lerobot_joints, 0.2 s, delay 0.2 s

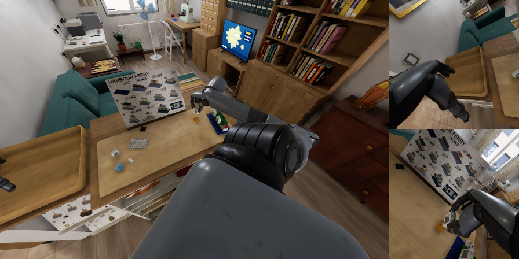R joints -36 50 27 121 45 -58 24, 388 -561 146, 4 1 -100, 93 -37 4, 14, tips 16 25 123, 25 67 125, 6 45 63, -13 42 57. L joints 48 39 -34 115 35 -100 55, 597 107 312, 0 0 -100, -100 0 0, 96, tips 17 13 122, 29 -106 123, 6 -107 125, -18 -107 121. Torso joints 758. Base. Head -58 51. Camera 91 -65 657, 34 -53 -78, -85 -53 0
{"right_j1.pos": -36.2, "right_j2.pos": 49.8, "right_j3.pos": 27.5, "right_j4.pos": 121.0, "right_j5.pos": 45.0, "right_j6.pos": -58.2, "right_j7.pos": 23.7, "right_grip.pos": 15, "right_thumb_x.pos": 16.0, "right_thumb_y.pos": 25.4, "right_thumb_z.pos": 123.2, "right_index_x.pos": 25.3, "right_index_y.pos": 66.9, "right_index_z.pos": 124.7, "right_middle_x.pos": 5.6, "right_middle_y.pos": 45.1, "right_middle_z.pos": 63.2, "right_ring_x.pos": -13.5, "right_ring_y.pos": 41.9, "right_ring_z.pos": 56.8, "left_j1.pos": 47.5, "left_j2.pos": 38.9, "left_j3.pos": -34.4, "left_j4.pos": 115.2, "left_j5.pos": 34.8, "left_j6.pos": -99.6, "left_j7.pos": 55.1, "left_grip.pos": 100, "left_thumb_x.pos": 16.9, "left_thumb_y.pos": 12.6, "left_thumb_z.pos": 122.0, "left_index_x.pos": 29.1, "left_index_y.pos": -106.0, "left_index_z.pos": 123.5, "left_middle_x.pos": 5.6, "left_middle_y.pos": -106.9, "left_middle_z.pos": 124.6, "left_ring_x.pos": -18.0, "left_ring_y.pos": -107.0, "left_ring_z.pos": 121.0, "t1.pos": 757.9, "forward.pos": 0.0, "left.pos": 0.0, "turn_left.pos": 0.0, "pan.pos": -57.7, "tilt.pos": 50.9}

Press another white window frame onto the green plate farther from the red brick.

{"right_j1.pos": -40.7, "right_j2.pos": 45.0, "right_j3.pos": 36.8, "right_j4.pos": 118.5, "right_j5.pos": 40.9, "right_j6.pos": -62.1, "right_j7.pos": 30.7, "right_grip.pos": 0, "right_thumb_x.pos": 20.2, "right_thumb_y.pos": 41.5, "right_thumb_z.pos": 119.1, "right_index_x.pos": 24.3, "right_index_y.pos": 51.1, "right_index_z.pos": 119.8, "right_middle_x.pos": 5.6, "right_middle_y.pos": 45.2, "right_middle_z.pos": 63.2, "right_ring_x.pos": -13.5, "right_ring_y.pos": 42.9, "right_ring_z.pos": 56.7, "left_j1.pos": 47.5, "left_j2.pos": 38.9, "left_j3.pos": -34.4, "left_j4.pos": 115.2, "left_j5.pos": 34.8, "left_j6.pos": -99.6, "left_j7.pos": 55.1, "left_grip.pos": 100, "left_thumb_x.pos": 16.8, "left_thumb_y.pos": 12.6, "left_thumb_z.pos": 122.0, "left_index_x.pos": 29.1, "left_index_y.pos": -106.0, "left_index_z.pos": 123.5, "left_middle_x.pos": 5.6, "left_middle_y.pos": -106.9, "left_middle_z.pos": 124.6, "left_ring_x.pos": -18.0, "left_ring_y.pos": -107.0, "left_ring_z.pos": 121.0, "t1.pos": 757.9, "forward.pos": 0.0, "left.pos": 0.0, "turn_left.pos": 0.0, "pan.pos": -57.7, "tilt.pos": 50.9}
